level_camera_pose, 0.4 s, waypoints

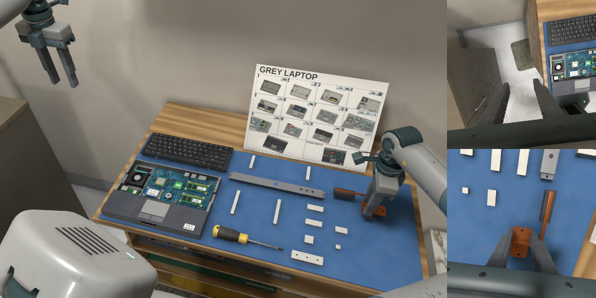R 419 822 566, 0 100 0, 27 0 96, 35. L -449 542 797, 0 100 0, 96 0 -27, 50. Base. Camera 1696, 0 72 70, 100 0 0
R605705392500600500527500596035 L388635449500600500596500473050 B500500500

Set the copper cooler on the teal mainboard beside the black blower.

R586693395500600500527500596029
